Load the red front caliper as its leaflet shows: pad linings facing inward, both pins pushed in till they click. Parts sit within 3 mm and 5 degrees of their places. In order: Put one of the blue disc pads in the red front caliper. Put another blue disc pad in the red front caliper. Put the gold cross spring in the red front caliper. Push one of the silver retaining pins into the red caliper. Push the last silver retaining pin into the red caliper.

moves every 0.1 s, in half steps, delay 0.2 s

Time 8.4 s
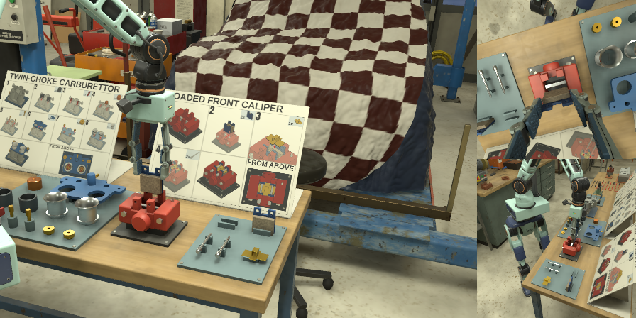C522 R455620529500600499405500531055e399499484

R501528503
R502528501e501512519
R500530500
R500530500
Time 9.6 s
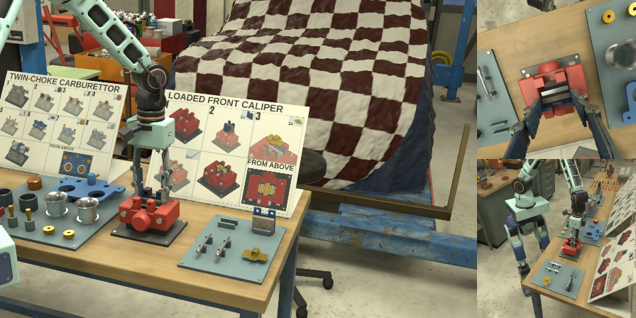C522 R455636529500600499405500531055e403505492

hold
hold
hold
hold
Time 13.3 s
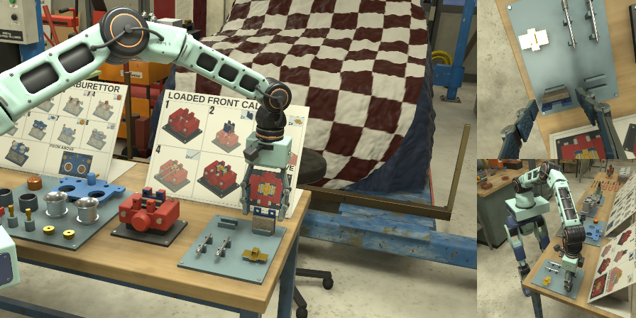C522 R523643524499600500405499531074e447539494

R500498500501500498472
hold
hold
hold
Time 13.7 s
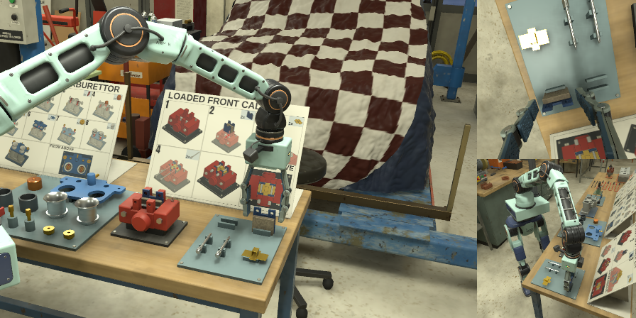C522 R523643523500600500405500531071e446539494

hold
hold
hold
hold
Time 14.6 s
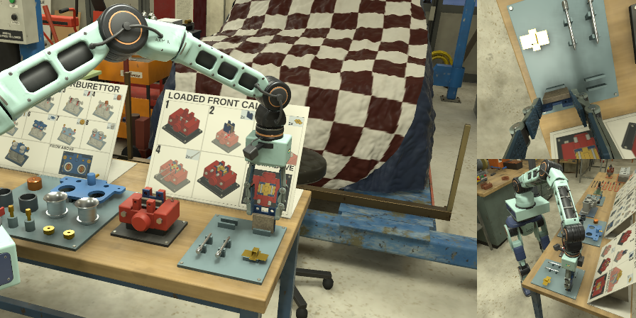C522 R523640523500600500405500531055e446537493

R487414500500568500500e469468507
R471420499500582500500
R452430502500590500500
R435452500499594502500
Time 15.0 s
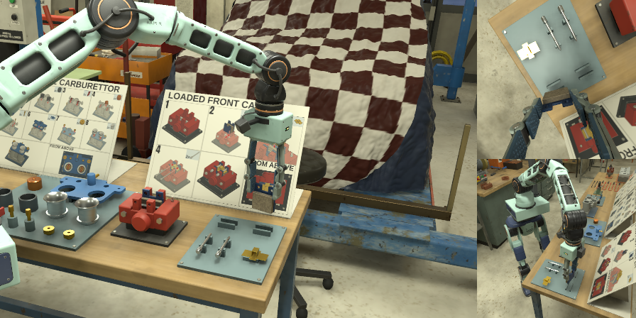C522 R521625523500600500420500560055e441531493

R428472501499594502500
R425488501499594502500e428468521
R423496500497594501500
R426500500497592501500
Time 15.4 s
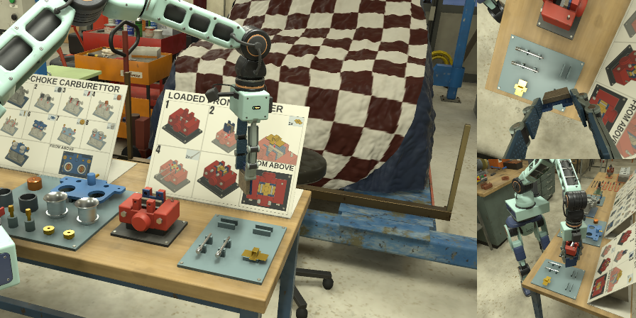C522 R508614524500600501478499597055e427520496

R426500500499594502500
R426498500500594500500e429486515
R423498500499594502500e426490516
R420500501499594502500e426492513
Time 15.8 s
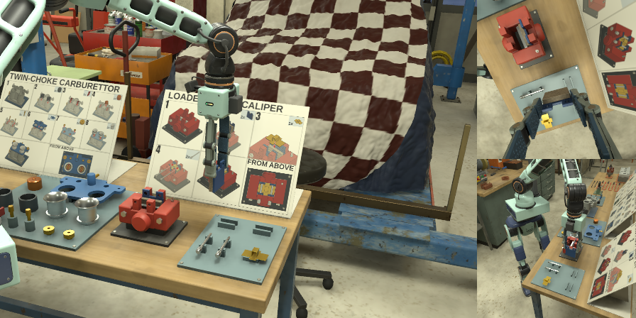C522 R494614524500600500539500592055e412515500

R420500501497592501500
R414500500497590501500
R411502501497588501500
R425508501499572502500
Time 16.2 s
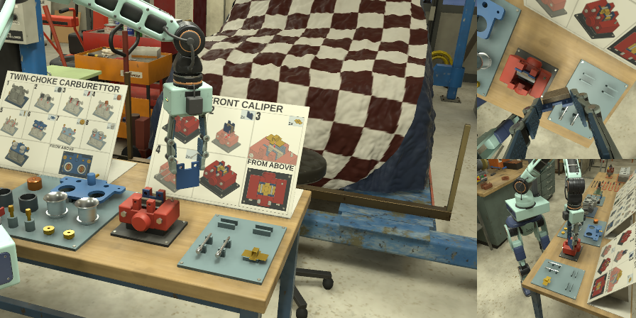C522 R477614524500600501590500543055e394512502

R439514500499556502500e443512506
R458518498499538502500
R473516500499522502500
R488510501500510500500
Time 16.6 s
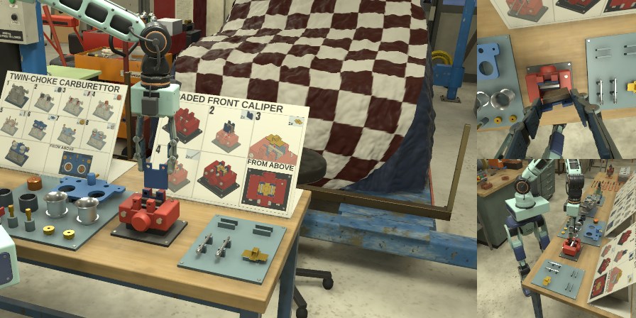C522 R458615524500600500598500479055e378513503

hold
R500498500
hold
R500500500
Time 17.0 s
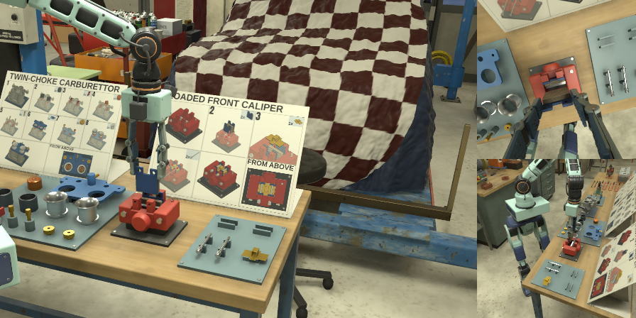C522 R454618524500600500595500469055e375514503

R497506496
R497512494501500498500
R496518495
R496520498
R499524497
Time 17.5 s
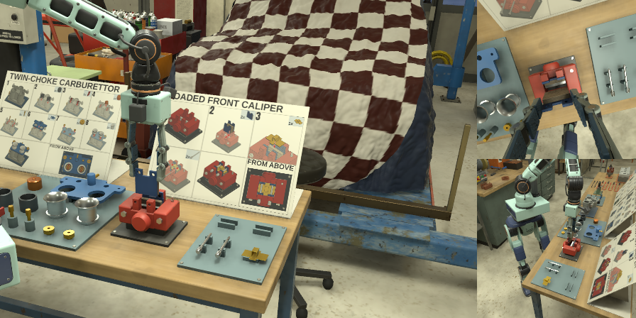C522 R454619524500600500595500469055e375514503

R502526496
R501528498
R500528500
R500530500
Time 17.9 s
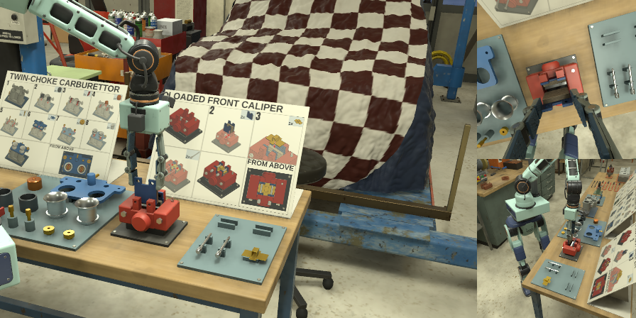C522 R453625523501600500595500469055e376516505

R500530500
R500526500
R499522502
R499516502
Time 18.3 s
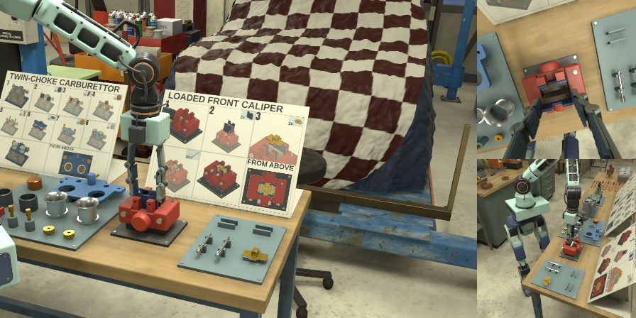C522 R454632523501600500595500469055e378518508

R500508500
R500502500502500501500
hold
hold
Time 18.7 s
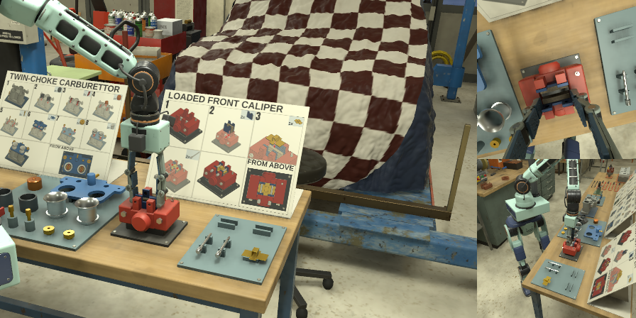C522 R453635523501600500595499469055e379520509

hold
R500500500500500500510
R500500500500500500508
hold
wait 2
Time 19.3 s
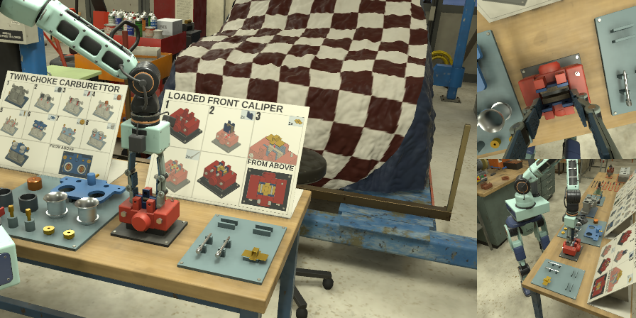C522 R453636523500600501595500469055e379520509

hold
hold
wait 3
R500488500
R500472500500498500500
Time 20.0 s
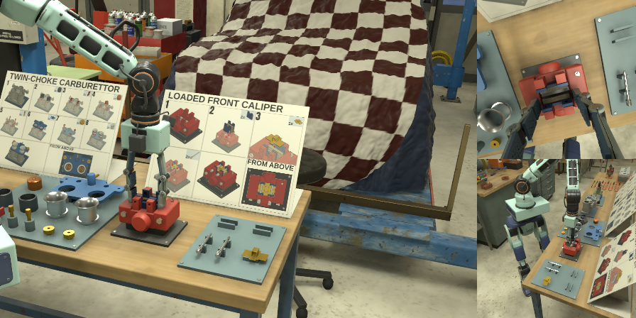C522 R453636523500600501595500469063e379520509

R504452497500484500500e491478482
R514440494500468500500e500470475
R536450483500450500500e527468474
R558470472500434500464e557474478
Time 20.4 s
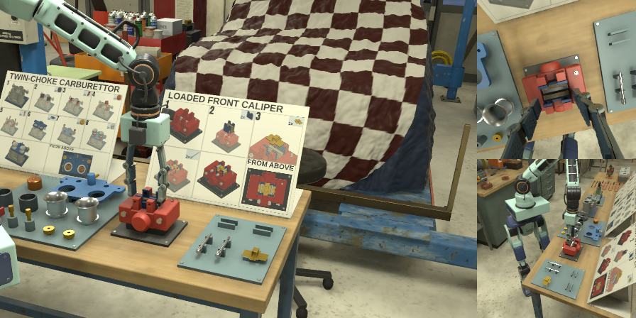C522 R454630523500600501597500474063e378517506

R574486466500418500500e575480481
R579496465500408500500e584486481
R579500465500404500500e584490478
R577500466503404499500e577494477
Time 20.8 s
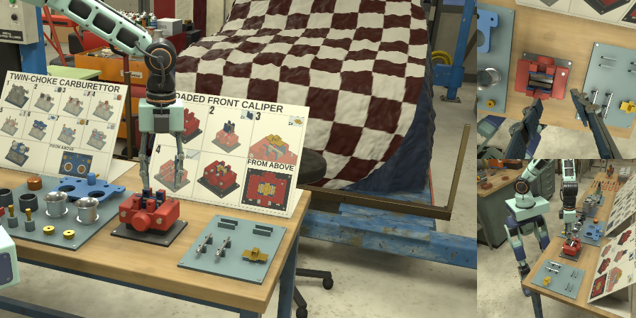C522 R465622518500600501597500523051e388511501

R571500467503406499500
R571498467501402498500
R570498469501404498500
R571500467501402498500
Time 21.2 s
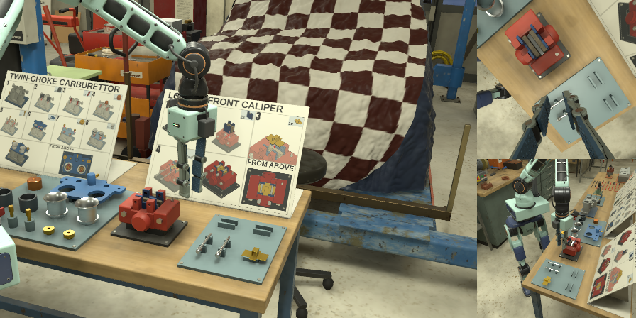C522 R482622510499600501557499582027e406510496

R569508466501404498500
R571514467501404498500e564518477
R567524472501410498500e561524482
R560534472501414498500e559526481
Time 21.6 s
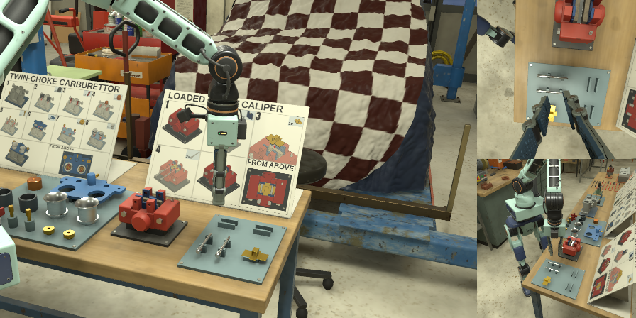C522 R498623502499600501486499599027e422510489

R551540477501426498500e552526482
R539546482499436497500
R528550490499444497500
R523552491501450498500
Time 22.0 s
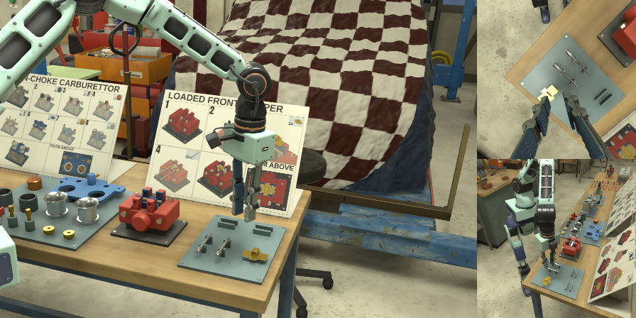C522 R510628497499600500434499575027e435517485

R515544492501464498500
R507532495501476498500
R503516499501488498500
hold
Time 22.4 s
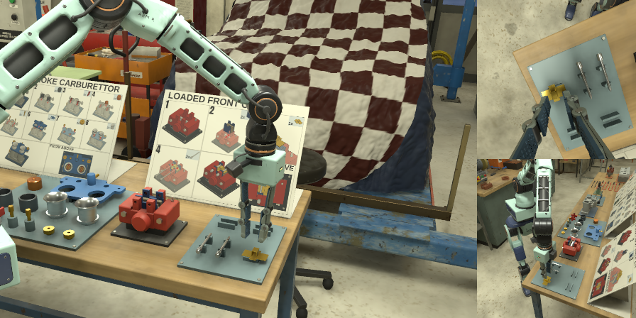C522 R516641494500600500409500540027e443522483

R500500500500500500500
hold
hold
R501508503
R503516504
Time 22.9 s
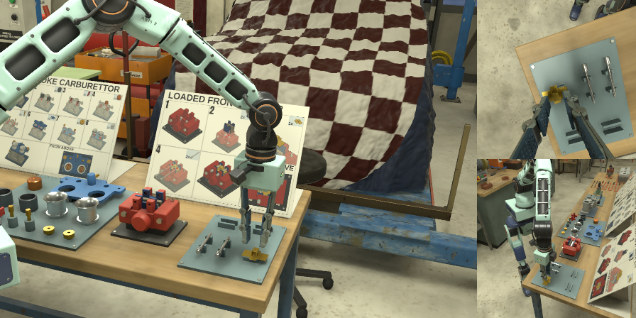C522 R516643494500600500406500535027e444523483

R504524502
R502526501
R500524500
R500518500
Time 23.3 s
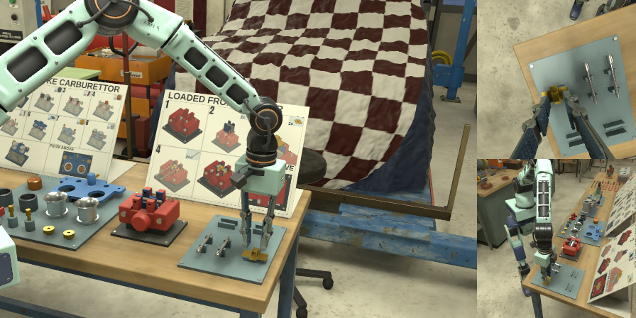C522 R517646494500600500406500535027e445525483

R501510498
hold
R500500500
R499500502500500500473
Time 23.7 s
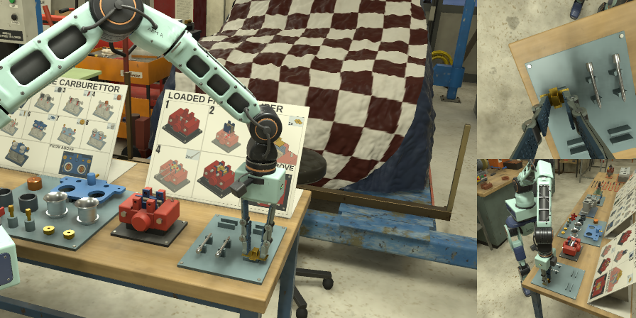C522 R517650494500600500406500535027e447527484

hold
R500500500
hold
hold
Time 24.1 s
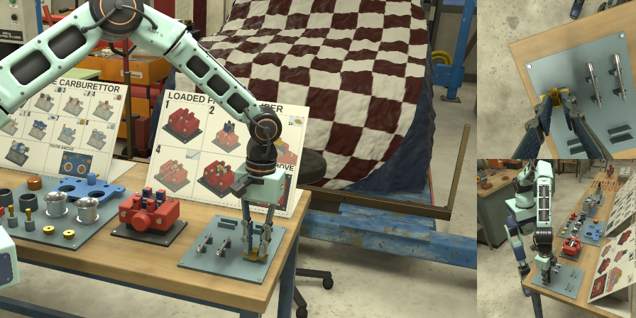C522 R517650494500600500406500535015e447527484

hold
hold
hold
R500486500
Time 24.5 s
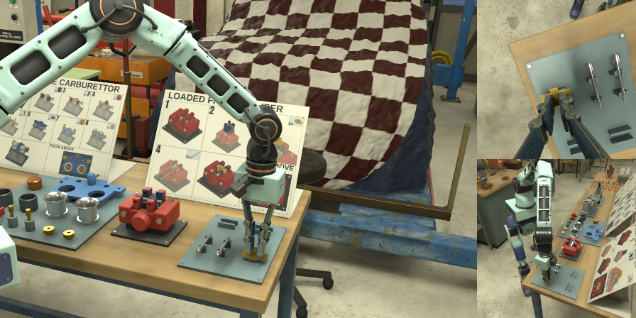C522 R517650494500600500406500535011e447527484

R500470500
R498456499
R497446501
R488428505
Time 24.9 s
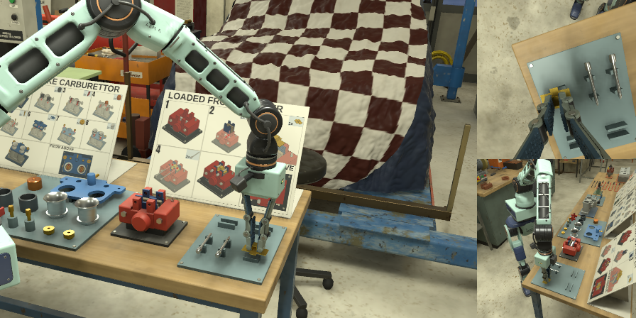C522 R517647494500600500406500535011e446525483

R476414512e456454497
R451422524500498500500e443450502
R429442537499498502500
R414470543499498502500
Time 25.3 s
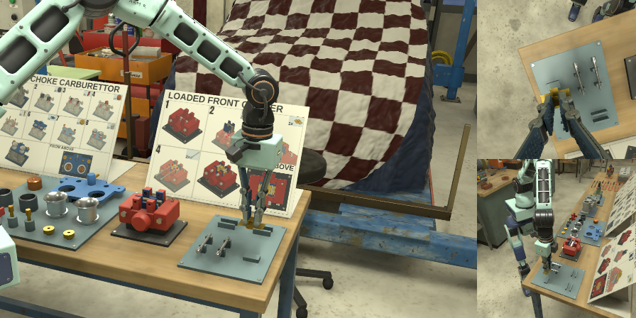C522 R513629496501600501406501535011e439517482

R408490547499498502500
R402500550499498502500
R402500550499498502500
R402500550
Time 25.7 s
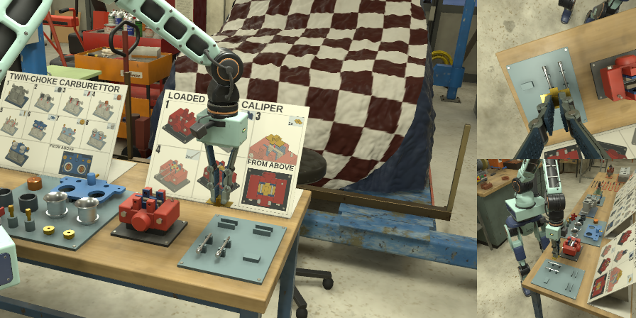C522 R494623506501600501406500534011e424507482

R403500551500498500500e441480505
R404500549e445484505
R408502547501498503500e452486502
R423508539501498503500e464492504
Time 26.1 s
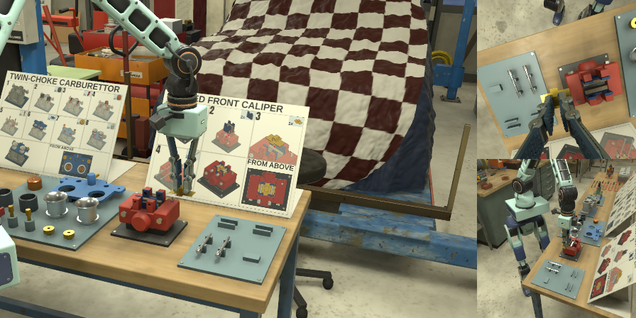C522 R475623516501600500405501532011e411501483

R441514530
R459518522
R475516514
R488510505
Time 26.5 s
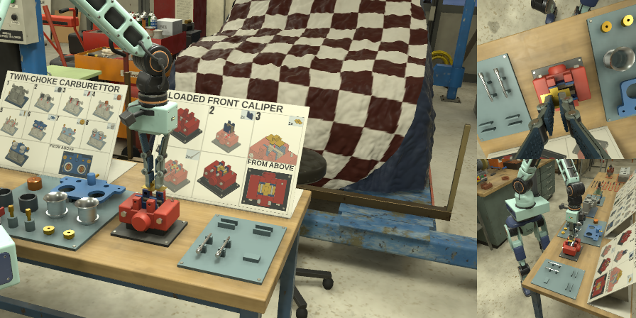C522 R456625526500600500405500531011e402499484

hold
hold
hold
R501504498
R501510498
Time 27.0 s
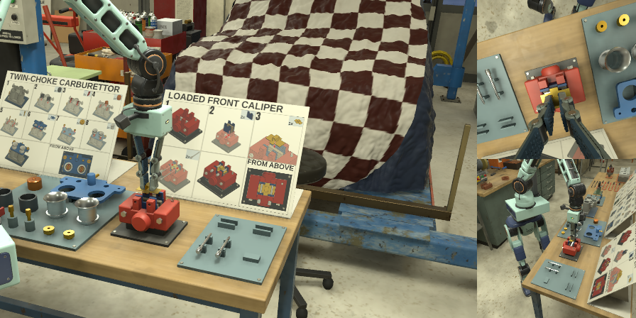C522 R454627527500600500405500531011e401500485

R501514498
R500516500
R500518500
R500518500
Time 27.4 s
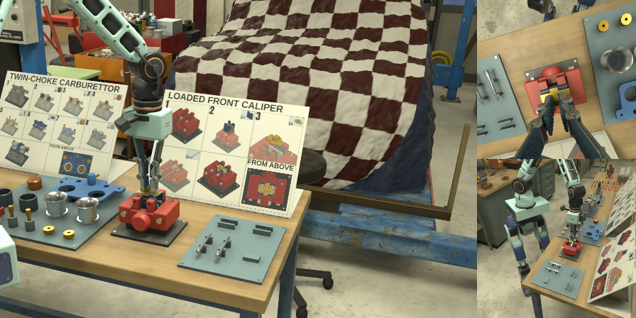C522 R454629527500600500405500531011e402500486

R500514500
R500510500
hold
hold
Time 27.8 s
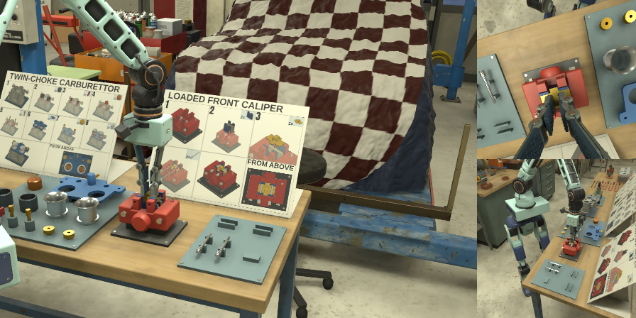C522 R454633527500600500405500532011e403502487

R500500500500500500512
hold
hold
hold
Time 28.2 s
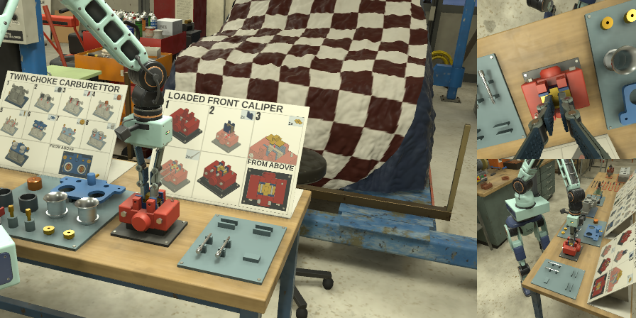C522 R454634527500600501405500532011e403502488

hold
hold
R500488500
R500474500
R502456496
